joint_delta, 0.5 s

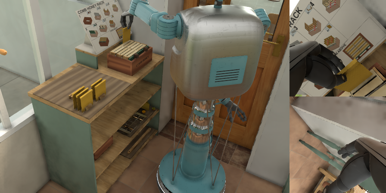R joints 31 13 -122 46 -110 76 -68, 60 -292 611, -85 -6 -52, 23 -93 -27, 96, tips 15 -12 123, 21 106 124, 4 106 125. L joints 96 19 -112 43 -112 70 -103, 678 316 1038, -5 7 -100, -70 -71 -2, 7, tips 15 -36 124, 24 -57 125, 6 -57 125. Torso joints 388. Base. Camera -1199 667 1822, 79 -21 -58, -24 -97 3

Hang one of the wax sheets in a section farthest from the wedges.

L502527493556486492530493t501490497i499504499m500505497 B500500500
